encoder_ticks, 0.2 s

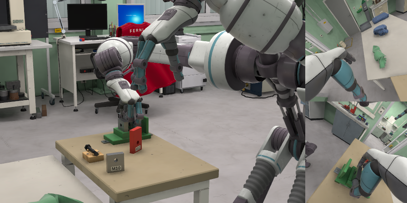R joints -23 91 61 127 116 -60 -38, 526 -317 48, -1 3 -100, 32 95 3, 29, tips 24 25 135, 24 93 140, 8 56 79. L joints 133 32 -64 87 65 -98 48, 859 109 319, 0 0 -100, -100 0 0, 119, tips 22 14 152, 30 -130 154, 6 -130 154. Torso joints 287. Camera 1656 807 524, -72 -65 -24, -67 74 0
1788,3089,2748,3498,3368,1360,1612,29,24,25,135,24,93,140,8,56,79,3565,2408,1323,3041,2783,936,2594,119,22,14,152,30,-130,154,6,-130,154,287

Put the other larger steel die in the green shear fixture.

1793,3089,2751,3498,3370,1355,1619,30,23,23,135,23,94,144,8,56,79,3565,2409,1323,3041,2783,936,2594,119,22,14,152,30,-130,154,6,-130,154,287
